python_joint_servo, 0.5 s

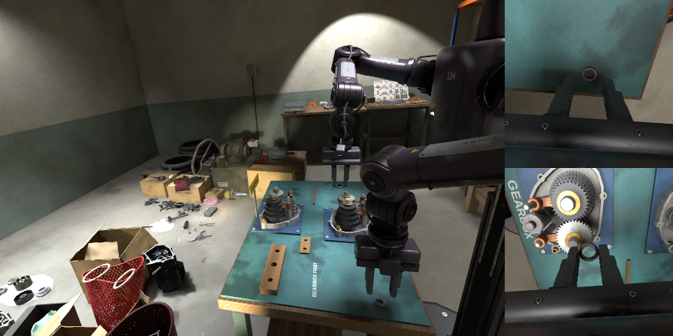R joints 108 17 -110 112 -70 10 94, 384 -22 140, 0 0 -100, 100 1 0, 24. L joints 101 80 -126 127 -68 -14 44, 318 317 47, 0 0 -100, -100 0 0, 35. Torso joints 761. Base. Camera 439 776 508, 27 -90 -35, -96 -25 -10
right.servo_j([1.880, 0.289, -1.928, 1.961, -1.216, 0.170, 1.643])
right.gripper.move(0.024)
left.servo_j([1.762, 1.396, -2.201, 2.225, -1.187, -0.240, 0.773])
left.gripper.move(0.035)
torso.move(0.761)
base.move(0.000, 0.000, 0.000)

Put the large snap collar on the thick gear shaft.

right.servo_j([1.860, 0.111, -1.902, 1.890, -1.198, 0.178, 1.758])
right.gripper.move(0.015)
left.servo_j([1.761, 1.392, -2.201, 2.226, -1.186, -0.241, 0.778])
